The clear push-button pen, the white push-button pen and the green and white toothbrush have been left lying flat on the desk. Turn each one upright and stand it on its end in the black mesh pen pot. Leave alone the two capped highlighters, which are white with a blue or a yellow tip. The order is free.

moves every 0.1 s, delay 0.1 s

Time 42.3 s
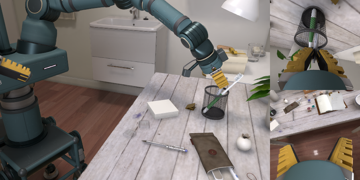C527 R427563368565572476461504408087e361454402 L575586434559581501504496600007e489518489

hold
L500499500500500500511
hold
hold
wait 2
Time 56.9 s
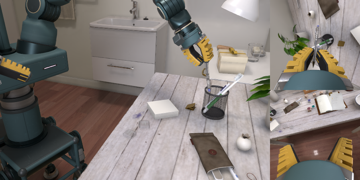C527 R427563368565572476461504408087e361454402 L556563428556580478442557558007e479488496

L523494518521526495500
L520497515520526495500
L517500512521526494500
L513502508520525494500
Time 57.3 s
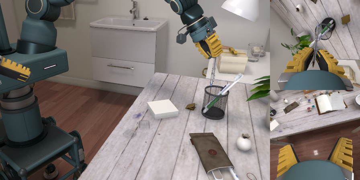C527 R427563368565572476461504408087e361454402 L565561435555582481473538589007e482493501

L508502504517522495500
L504504502514517496500
L502503500508510497500
L501501499503504499500
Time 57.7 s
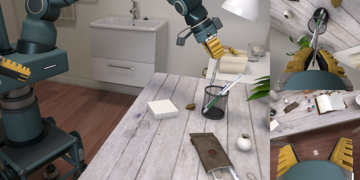C527 R427563368565572476461504408087e361454402 L568562437555582485502517599007e484497501

hold
hold
L502512493
L504524486
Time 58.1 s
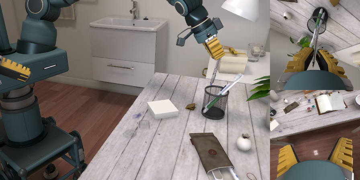C527 R427563368565572476461504408087e361454402 L569563437555582485503516599007e484497501

L505536483
L506538486
L504541491
L504541495
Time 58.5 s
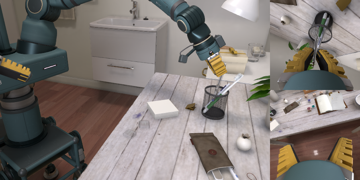C527 R427563368565572476461504408087e361454402 L571577431555582485503516599007e487507495

L503531498500500499500
L502519500
L500507500
hold
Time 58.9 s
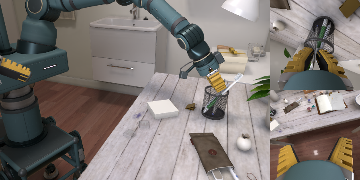C527 R427563368565572476461504408087e361454402 L572589430556582485504516599007e489515491

L500500500
hold
L500500500500500500509
hold
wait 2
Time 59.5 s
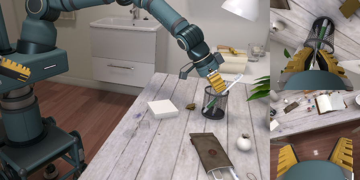C527 R427563368565572476461504408087e361454402 L572589430556582485503516599007e489516491

hold
hold
hold
hold
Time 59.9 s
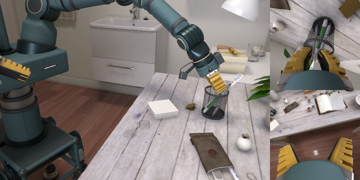C527 R427563368565572476461504408087e361454402 L572589430556582485504516599017e489516491

L494487501500500500519
L487473503
L477460506
L469458509
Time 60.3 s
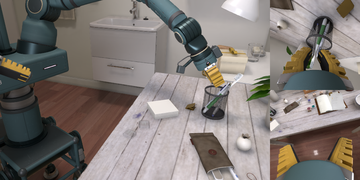C527 R427563368565572476461504408087e361454402 L568582431556581485504516599018e488510493

L463458511
L460463511
L465471509
L473480507
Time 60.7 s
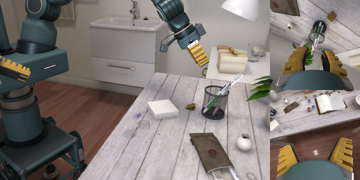C527 R427563368565572476461504408087e361454402 L553565435556581485504516599037e480490501

L485491504
hold
hold
hold
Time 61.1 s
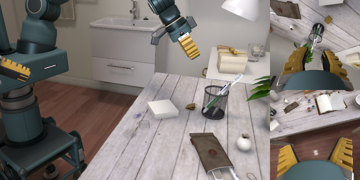C527 R427563368565572476461504408087e361454402 L548561436556582485504516599037e476483504

hold
hold
L500500500
hold
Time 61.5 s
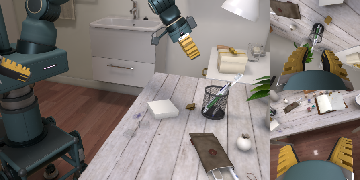C527 R427563368565572476461504408087e361454402 L548561436556582485503516599037e476483504

hold
hold
hold
hold
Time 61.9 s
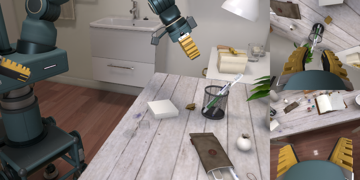C527 R427563368565572476461504408087e361454402 L548561436556582485503516599037e476483504

done
